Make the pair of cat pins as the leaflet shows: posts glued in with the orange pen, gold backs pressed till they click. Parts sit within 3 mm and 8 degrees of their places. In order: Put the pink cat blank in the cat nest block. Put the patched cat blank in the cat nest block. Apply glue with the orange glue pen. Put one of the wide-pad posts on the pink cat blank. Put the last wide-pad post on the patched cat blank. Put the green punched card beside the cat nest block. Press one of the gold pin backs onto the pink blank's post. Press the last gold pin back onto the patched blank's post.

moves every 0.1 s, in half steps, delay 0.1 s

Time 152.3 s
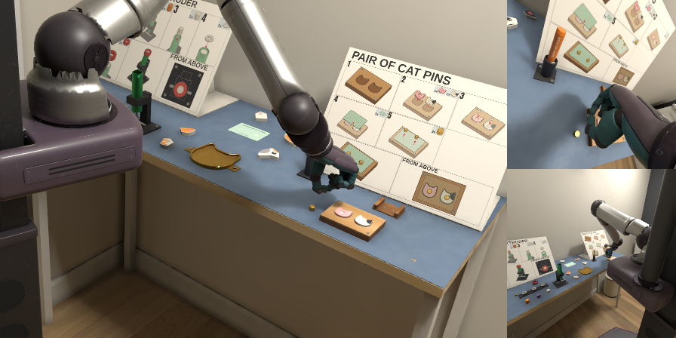C527 R559656532503600502586497551000t517538606i519553608m507543572r490540565l479540558e486544554

R530526455
R514526478
R504518490
hold
hold
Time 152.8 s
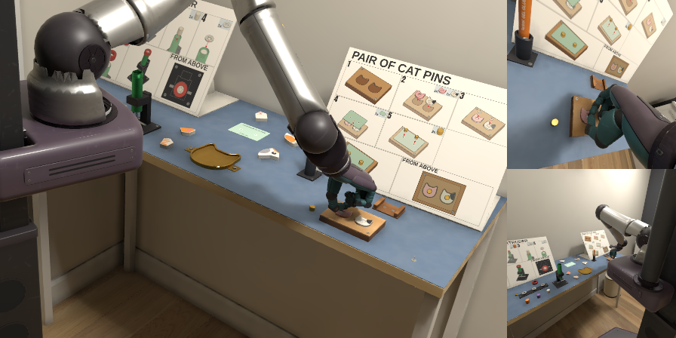C527 R565660524503600502586497551000t517538606i519553608m507543572r490540565l479540558e495549549

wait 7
R498498499
hold
hold
hold
R500498500
hold
hold
R500500500
R502502501
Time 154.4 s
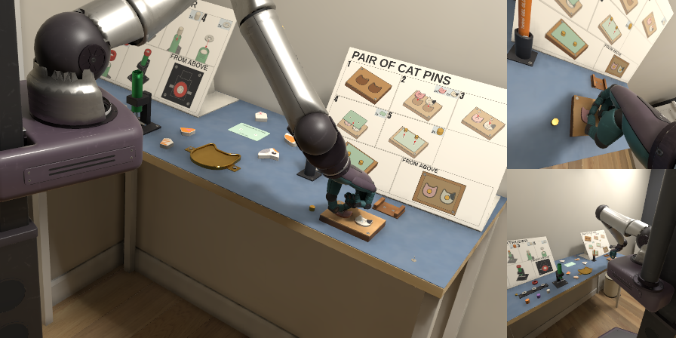C527 R565660523503600502586497551000t517538606i519553608m507543572r490540565l479540558e495550549

R502504501
R503504499
R501504498
hold
R498504499
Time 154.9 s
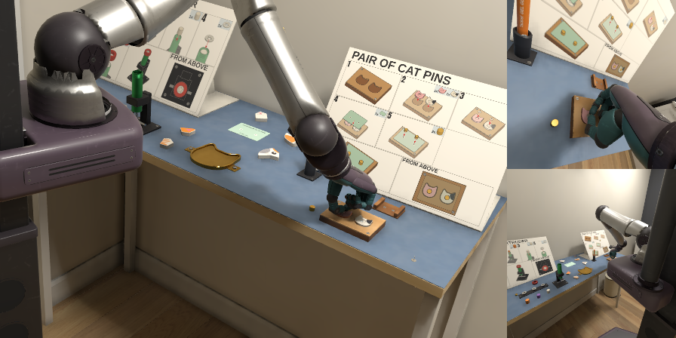C527 R566661524503600502586497551000t517538606i519553608m507543572r490540565l479540558e495550549

R498504499
hold
hold
hold
hold
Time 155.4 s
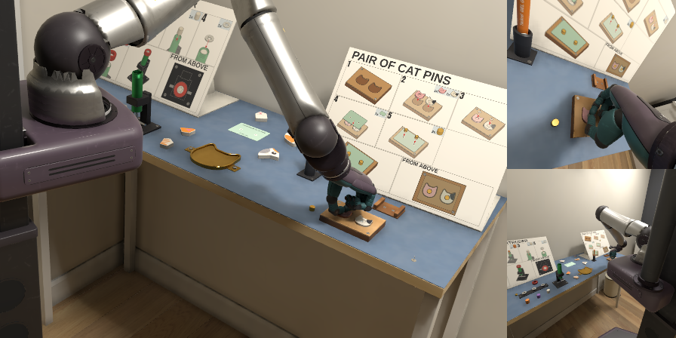C527 R566661524503600502586496551000t517538606i519553607m507543572r490540565l479540558e495551549

Rt501499500i500502500
Rt500496500i499506500m500500501r500500501l500500501
Rt500495501i499508501m500500502
Rt500495501
Rt500496501r500500501
Rt500496501
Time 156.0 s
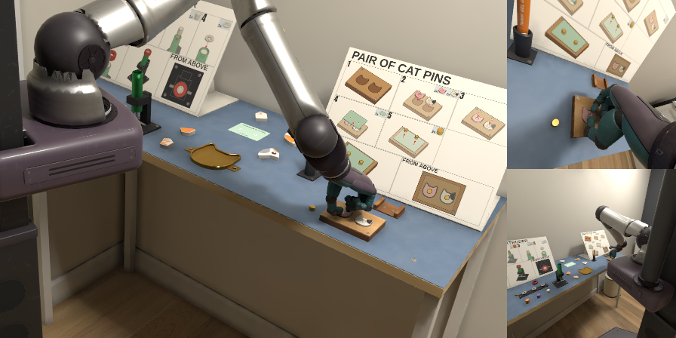C527 R566662524503600502586496551003t517534606i518560608m507543574r490540566l478540559e495551549

Ri500501500
hold
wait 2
R499480497
R504462493t501501500
R527450472500498500500t500501500i500499500m500500499r500500499e512476477
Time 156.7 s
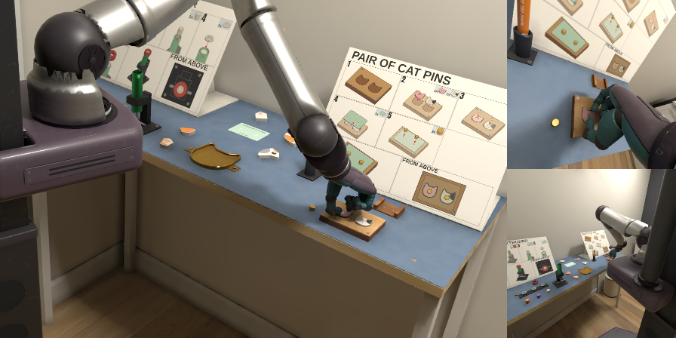C527 R566661524503600502586497551006t517531607i518561608m507543574r490540566l478540559e495551549

R554454447500496500500l501500499e534488460
R580472420500494500500m499500500l500499500e562514442
R596488406500492500500e577530425
R602500396500492500500i500499499m500500501e583544415
R603506394500492500500m500500499e583554408
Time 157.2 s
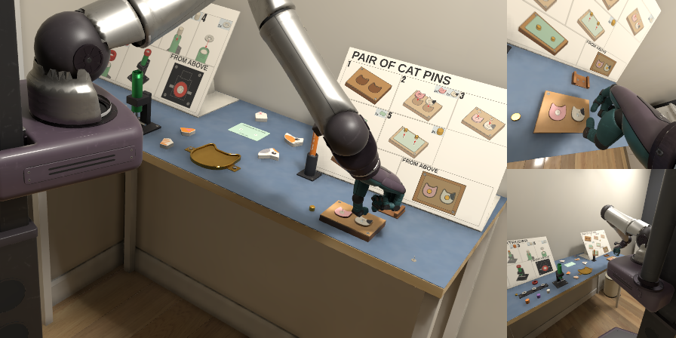C527 R578654512503600502584497554005t517533607i518560608m506543574r490540565l478539559e502549541

R599512401501492498500l501501499e576560408
R588522411501492498500r500500499
R562534435
R536538461
R513530482
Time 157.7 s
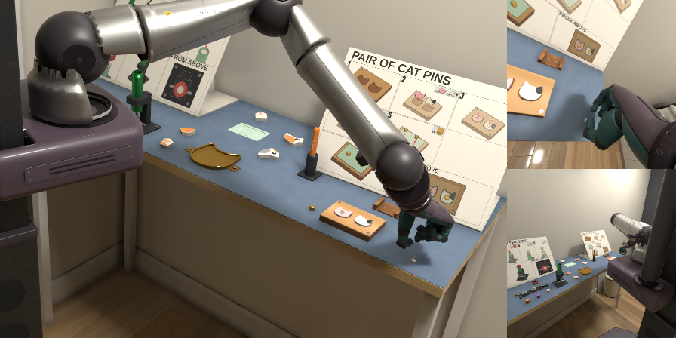C527 R596658495502600502581497558004t517533607i518560607m506543573r490540565l479540558e517560524

R503516495
hold
hold
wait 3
R497498501
hold
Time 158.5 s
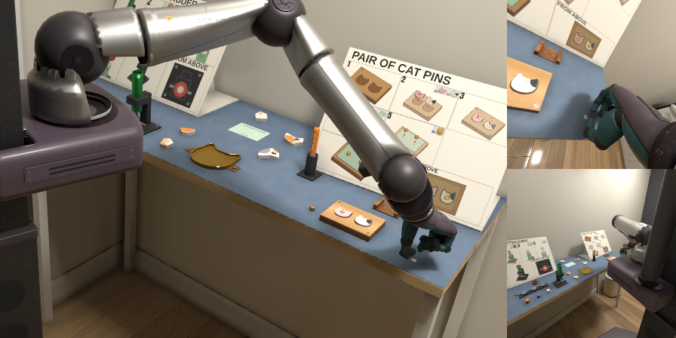C527 R597661494503600502581496558004t517533607i518559607m506543573r490540565l479540558e518564521

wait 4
R502508501
R503518502
R503524502499500502500
R500524500
R497516501
hold
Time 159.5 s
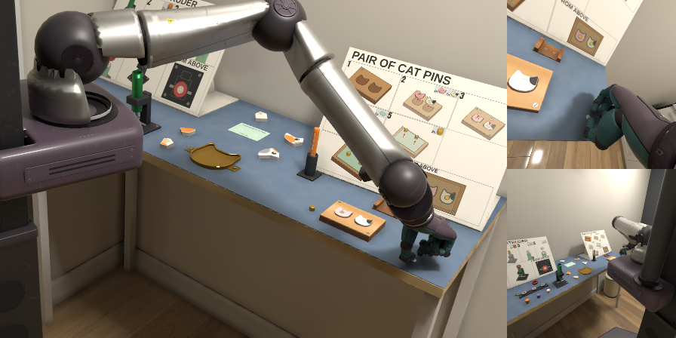C527 R598665494502600502581497558004t517533607i518559607m506543573r490540565l479540558e519566521

R498502499
hold
hold
hold
Rt500505500i500496501m500500502r500500502l500499501
hold
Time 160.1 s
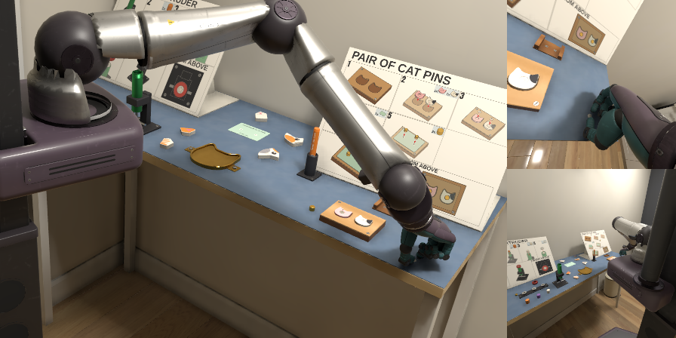C527 R598666494502600502581497558004t517533607i518559607m506543573r490540565l479540558e519567520

Ri500496501
Rt500502500i501495500
Rt500498499i500499499m500501500r500500499
Rt500499499i500498499m500500499
Rt500499499i500499499l500501499
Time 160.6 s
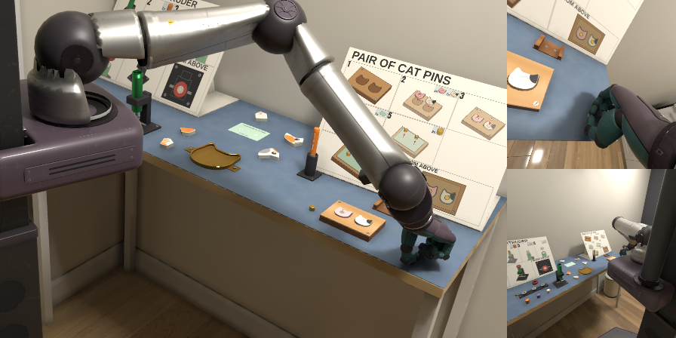C527 R598666494502600502581497558000t517536606i519555608m506543574r490540566l479539559e519567520

Rm500500498r500500499
Rt500504500i500497500m500500501r500500501l500500501
Rt500504501
Rt500504501
Rt500499500i500500499m500501500
R497492501m500501499r500500499l500500499
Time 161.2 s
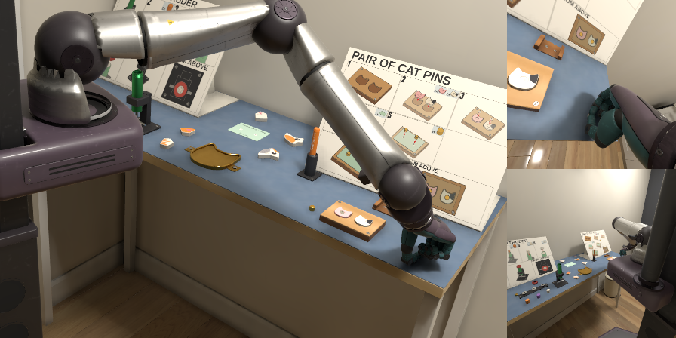C527 R598666494502600502581497558000t517539607i519552608m506543574r490540566l479539560e519567520

R496476502r500500498
R485458512t500501500i500498500m500500499
R463450536
R438452565l501500499
R417460588
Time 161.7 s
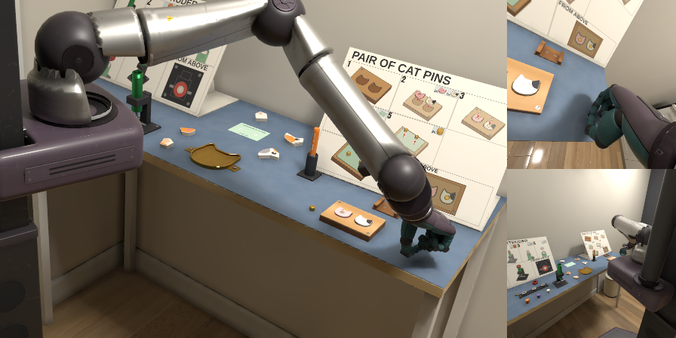C527 R596661495502600502581497558000t517538606i519552608m506544573r490540565l478539559e517563523

R407470597e432440587
R405484596e432456583
R417500585
R441518557
R467528531
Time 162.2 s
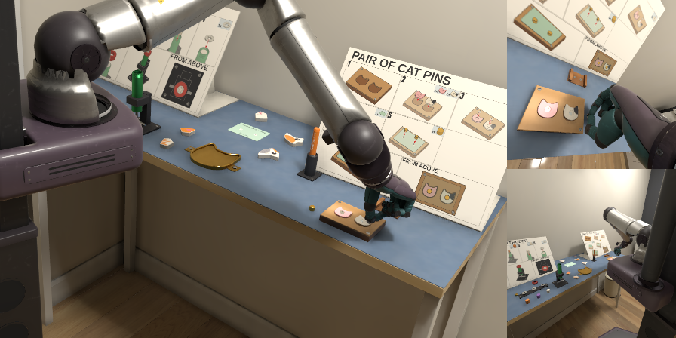C527 R580656513503600502581497558000t517538607i519552608m506543573r491540564l479539558e505552539

R485524512
hold
R497504501
hold
hold
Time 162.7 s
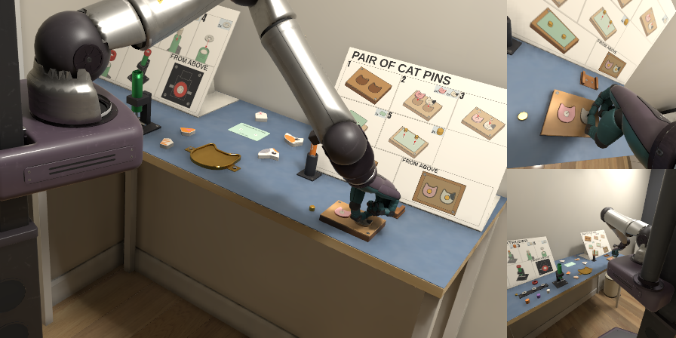C527 R576660518502600501581497558000t517538607i519552608m506543573r491540564l479539558e503552542

hold
hold
hold
R499500497
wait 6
R501500498
hold
R501502498
R500504500
R500504500
R500504500
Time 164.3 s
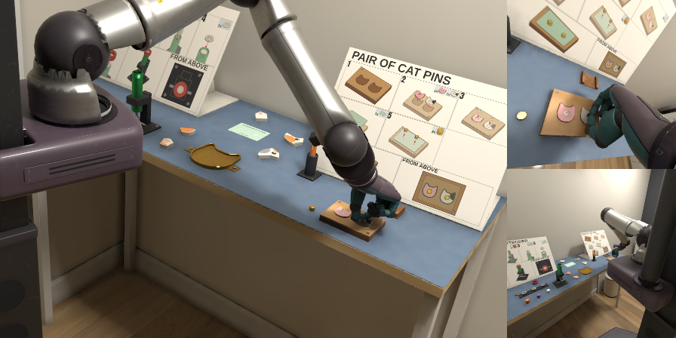C527 R576661517502600502581497558000t517538607i519552608m506543573r491540564l479539558e504553541

R499504497
R498504499
hold
hold
hold
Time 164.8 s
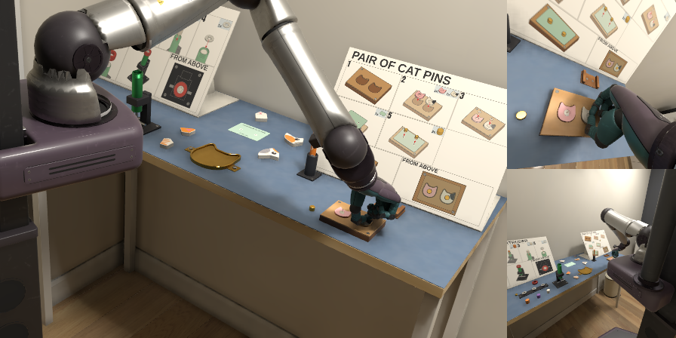C527 R576661517502600502581497558000t517538607i519552608m506543573r491540564l479539558e504554541

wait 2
Rt500499500i500501500
Rt500496500i499503500
Rt500494501i499506500
Rt501492501i499510500m500500501r500500501l500500501
Rt501492501
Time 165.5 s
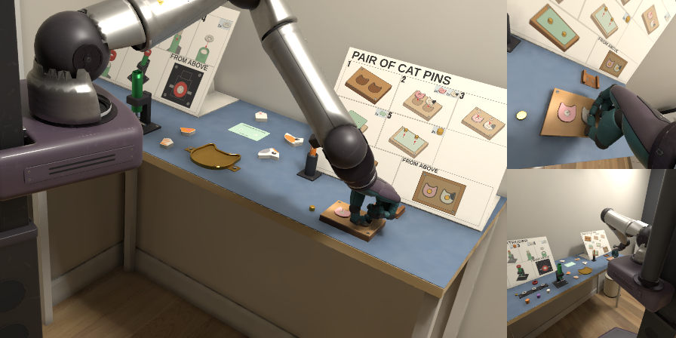C527 R576662517502600502581497558000t517536606i519554608m506544573r491540564l479539558e504554541

Rt501494500i500504500m500500501
Rt500496500l500500501
Ri500499500
hold
Rt500501500
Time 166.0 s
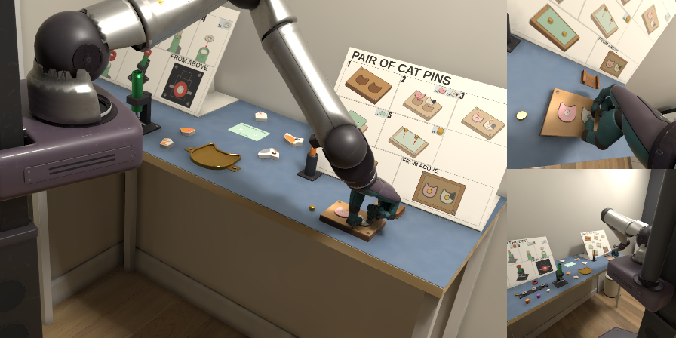C527 R576662517502600501581497558010t518528606i518562608m506544574r491540565l479539559e504554541

Rt500501500l500500499
Rm500500499r499500499
hold
Ri500499500
hold
R499492497
R499474497
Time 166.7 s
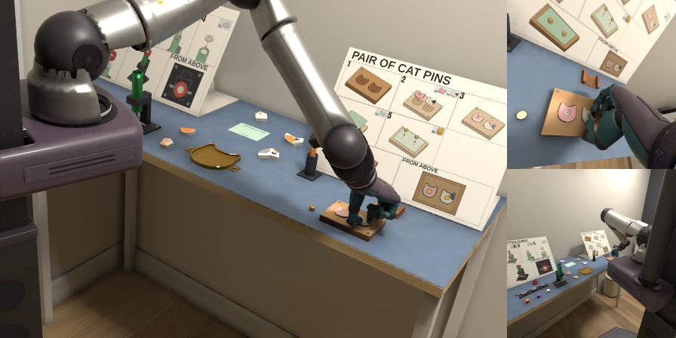C527 R576662517502600502581497558008t518529606i518561608m507543573r490540565l479539559e504554541

R499458497t500501500
R498448499
R498452499t500502500m500500502r500500501l500500501
R498468499t500501500m500500501
Rt500501500i500501500m500500501
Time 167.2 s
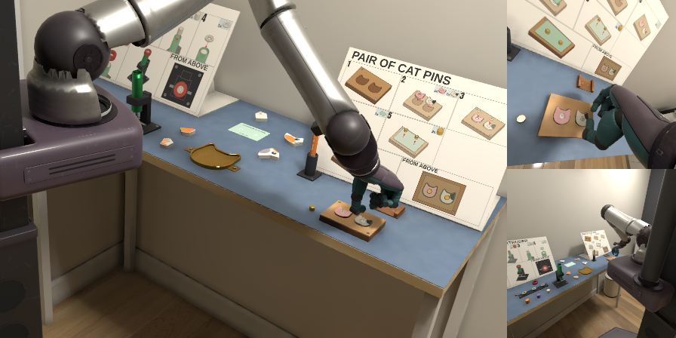C527 R576654517503600502581497558006t518531606i518560608m507543574r490540565l478539559e502549541

Rt500502500
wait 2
Rt500500501i500500501
Rt500496506i499507510m499498507
Rt500480516i500522517m498506527
Rt500466517i504537515m499532546
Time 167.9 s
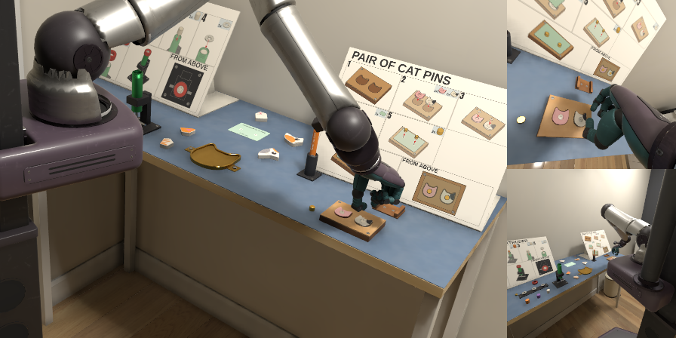C527 R576653517502600502581497558009t518530610i517566615m506542579r490540566l478539560e502547541

Rt497466510i506535505m498554541
Rt499475502m501554523
Rt498489499i503507498m503533505
Rt499495499i501502500m502515500
Rt499497499m501506499
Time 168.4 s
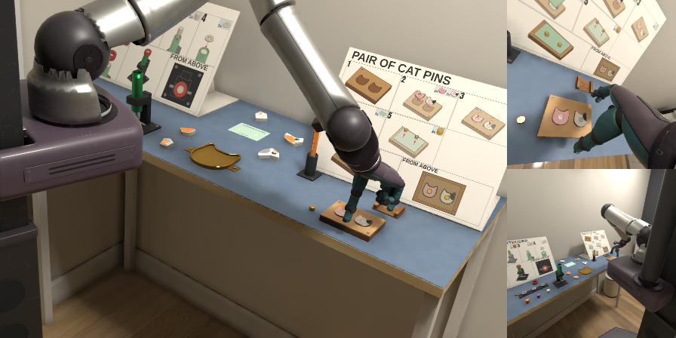C527 R576653517502600502581497558096t516490624i523605624m506602626r490540566l478539560e502547541

hold
hold
R483494508502498497500t500512501i500492501m500492500e487498513
R464488520505496492500t500516501i500488501m500488500
R434480539508492484500t500515501i500487500m500488500
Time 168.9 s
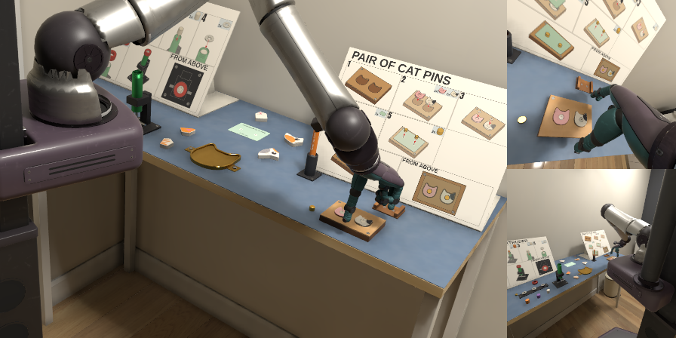C527 R575653518503600502581496559092t515494624i523600626m506602625r490540566l478539560e501547541

R409474552511490479500t500511500i500489500m500488500
R390472564510488476500t500506500i500496500m500490500e427464549
R383470571511488474500i500495500m500495500e420468554
R382472580510486476500t500502500i500499500m501500500e412474554
R386474585509486477500m500501500l501500499e409476552
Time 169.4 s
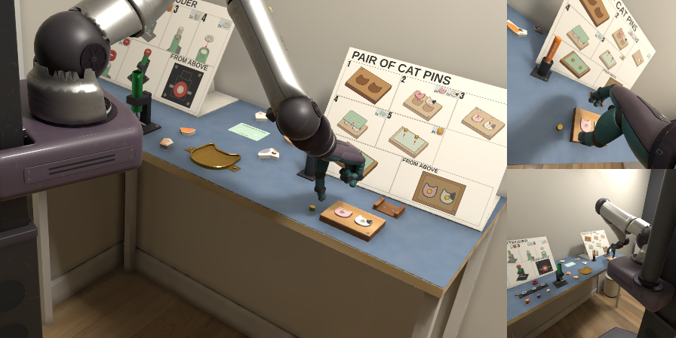C527 R558648530518598509575480563064t515508624i523587625m506587625r490540566l478539560e490541549

R391478592509486482500t500499500m500499500l501500500e404478549
R397482598507486485500t500501500i500499500e397478544
R406488606505486489500r500500499l500500499e393478540
R413492613501486494500t500501500e391476531
R423496620498488496500t500499500i500498500m500499500r500500501l500500501
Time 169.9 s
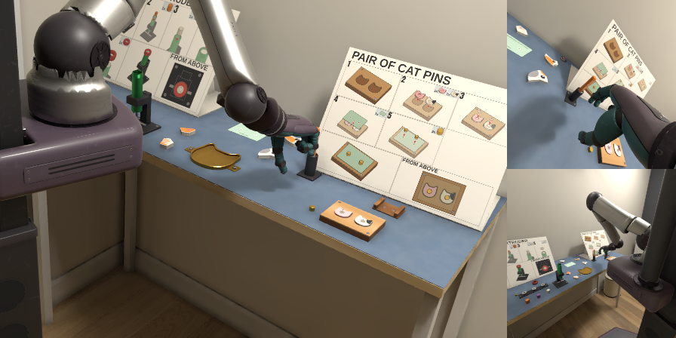C527 R538644549528595516566469569062t515510624i523586625m506586625r490540565l479539559e471536559

R429502626494488501500t500499500l500500501
R440506630494488506500i500499500m500499500
R450508634491488511500e429476501
R460512637489488514500
R465514640486490515500
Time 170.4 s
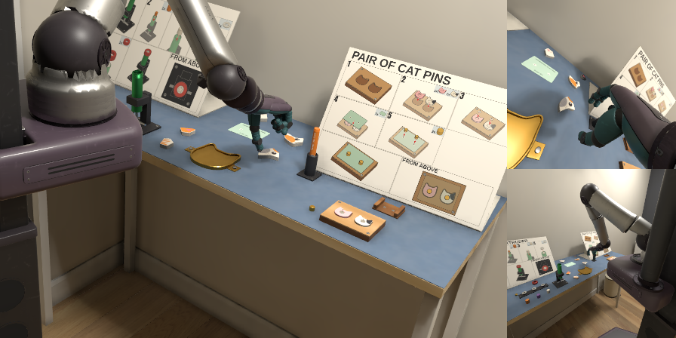C527 R525645575524596514560474575062t515509624i523585625m506585625r490540566l478539560e452531562

R469516641485490517500
R472518640487490518500
R472518640486490519500
R474520637486490519500
R476524629488490516500
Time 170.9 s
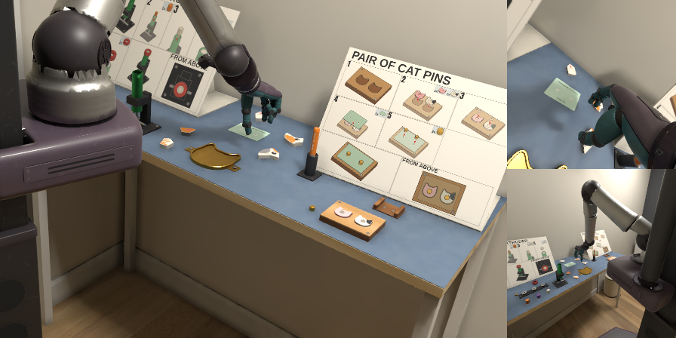C527 R519649603511599505557489581062t515509624i523585625m506585625r490540566l478539560e452528560

R482528613489492514500
R488534580
R495536546
R497526520
R497516505
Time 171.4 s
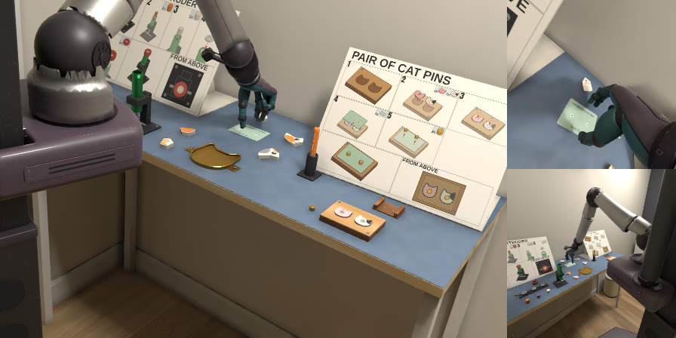C527 R516656621503600499554499584062t515509624i523585625m506585625r490540566l478539560e467532558

hold
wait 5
R500498496
hold
hold
hold
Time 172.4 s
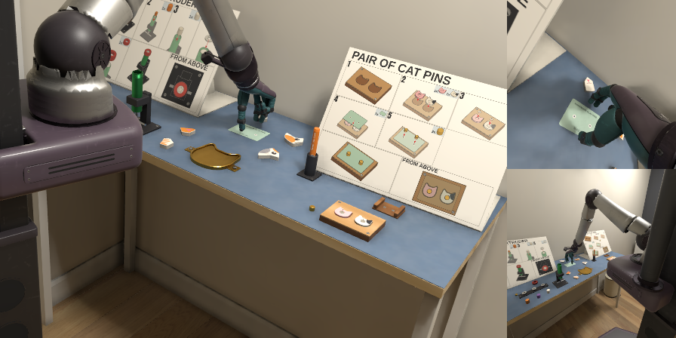C527 R515658621503600499554499584062t515509624i523585625m506585625r490540566l478539560e467534559

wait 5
R498508496
R497518498
R497524498
R499522497
R499514497
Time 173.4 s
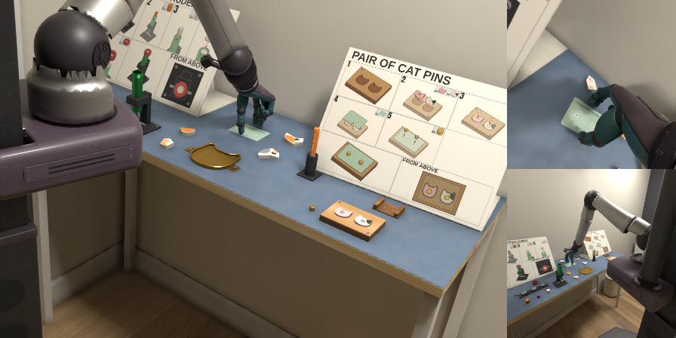C527 R515660621503600499554499584062t515509624i523585625m506585625r490540566l478539560e466536560

hold
R499502497
Rt500506500i500494500m500494500
R499502497t500512500i500488500m500488500
Ri500489500m500488500
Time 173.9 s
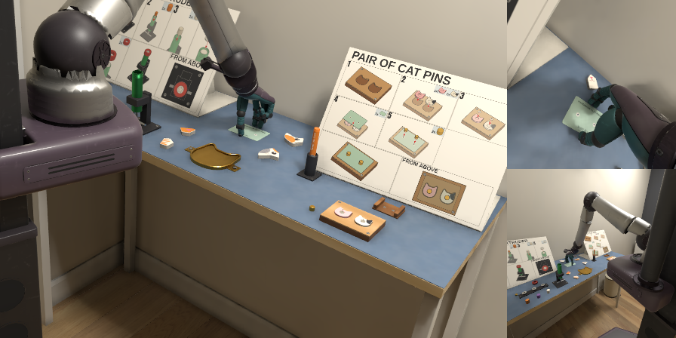C527 R515661621503600499554499584058t515509624i523582626m506582625r490540566l478539560e466537561

Rt500512500i500495500m500495500
Rt501501500
Rt501504499i500499499m500497498r500501498l501501498
Rt501505499i500498499r500500497
Rm500497499l501501497
Rr500500497
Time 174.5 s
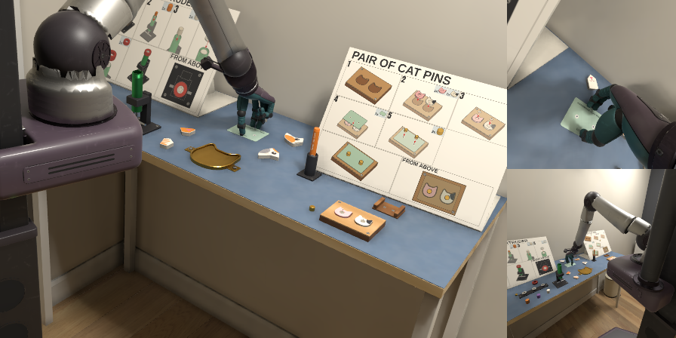C527 R515661621503600499554499584046t514514624i523574625m506576625r490540565l479540558e466537561

Rr500500497l500500498
Rr500500497l500500498
Rr500500497l500500498
hold
Rr500501498l500501498
R499500497
R499496497
R499494497t501500501i500502501m500500499r500500501l501499501
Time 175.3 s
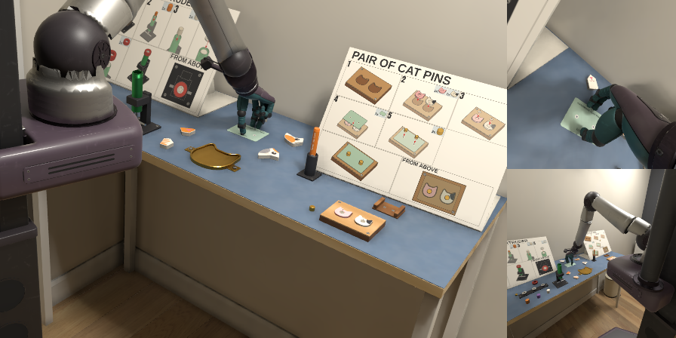C527 R515661621503600499554499584044t515516624i523574625m506576625r490541559l478541553e466537561

Rt500495501i500507501m500505500r500498503l500500502
Rt500491500i500511500m500510500r500499506l501498504
Rm500509501l500499505
R499498497t500496500
Ri500502500r500500502l500500502
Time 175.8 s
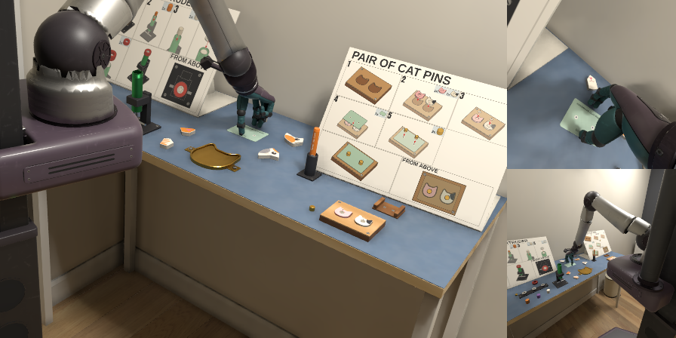C527 R515661621503600499554499584058t515510624i524583625m506583625r490539564l479539557e466536561

Rr500500502
hold
R497498493
R496496491l500500501
R496496491
hold
